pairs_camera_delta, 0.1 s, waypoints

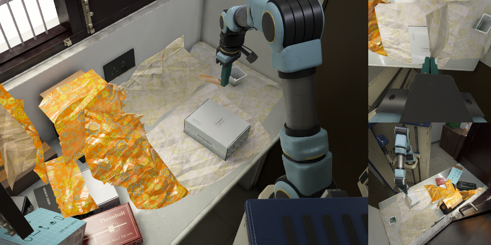R 139 -139 1243, -3 64 77, 70 -54 48, 1. Camera 1123, 4 -64 -77

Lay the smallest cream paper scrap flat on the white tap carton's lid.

position x=-7 y=+23 z=+2 rotation rx=+0.1 ry=-0.4 rz=-0.1 grip=-1
